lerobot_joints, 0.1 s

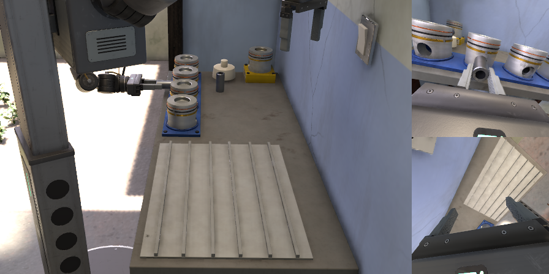R joints 149 52 -136 121 -78 30 -138, 413 -402 410, 0 0 -100, -97 -26 0, 110. L joints 6 55 -84 80 64 24 -119, 401 366 32, 87 -49 0, -49 -87 -1, 33. Torso joints 831. Base. Camera -284 -1168 700, 45 76 -47, 87 -50 2
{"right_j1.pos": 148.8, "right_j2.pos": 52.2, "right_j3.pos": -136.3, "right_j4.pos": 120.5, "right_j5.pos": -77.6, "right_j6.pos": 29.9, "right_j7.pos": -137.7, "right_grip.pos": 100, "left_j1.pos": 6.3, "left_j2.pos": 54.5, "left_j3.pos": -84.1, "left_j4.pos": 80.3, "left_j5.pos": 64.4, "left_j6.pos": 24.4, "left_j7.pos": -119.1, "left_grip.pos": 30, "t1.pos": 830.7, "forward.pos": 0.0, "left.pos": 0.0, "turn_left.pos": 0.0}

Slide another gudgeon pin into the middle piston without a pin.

{"right_j1.pos": 148.3, "right_j2.pos": 52.0, "right_j3.pos": -136.5, "right_j4.pos": 119.6, "right_j5.pos": -77.5, "right_j6.pos": 29.8, "right_j7.pos": -138.4, "right_grip.pos": 100, "left_j1.pos": 7.9, "left_j2.pos": 53.9, "left_j3.pos": -84.1, "left_j4.pos": 80.4, "left_j5.pos": 62.8, "left_j6.pos": 23.7, "left_j7.pos": -119.5, "left_grip.pos": 16, "t1.pos": 830.6, "forward.pos": 0.2, "left.pos": 0.0, "turn_left.pos": 0.0}
